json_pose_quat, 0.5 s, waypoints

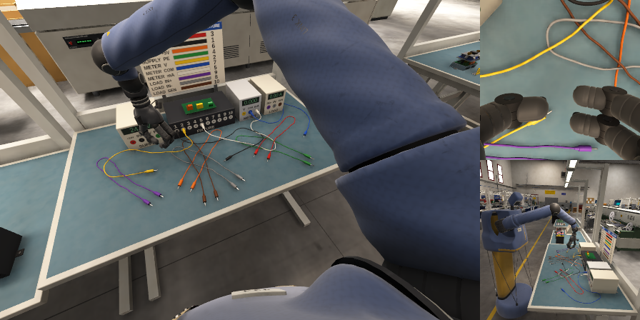R 773 154 100, -13 -6 -99, -59 -80 12, 22, tips 0 -23 158, 15 22 160, -15 21 160. Base. Head -15 48. Camera 134 -22 640, 64 -17 -75, -26 -97 0
{"arm": {"position": [0.773, 0.154, 0.100], "rotation": [0.048, 0.948, -0.311, -0.052], "gripper": 0.022, "thumb": [0.000, -0.023, 0.158], "index": [0.015, 0.022, 0.160], "middle": [-0.015, 0.021, 0.160]}, "base": [0.000, 0.000, 0.000], "head": [-0.260, 0.837]}

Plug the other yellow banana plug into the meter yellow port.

{"arm": {"position": [0.746, 0.199, 0.099], "rotation": [0.040, 0.992, 0.111, -0.031]}}
